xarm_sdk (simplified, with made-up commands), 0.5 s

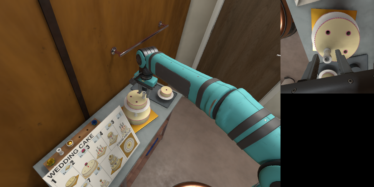R 629 -300 202, 0 0 -100, 100 0 0, 39. Camera 372 173 763, 35 -59 -72, -83 -56 6
arm.set_servo_cartesian([629.0, -299.6, 202.3, -180.0, 0.0, 89.9])
arm.set_gripper_position(303)

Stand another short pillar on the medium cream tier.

arm.set_servo_cartesian([652.0, -267.7, 245.2, -182.6, -0.4, 93.6])
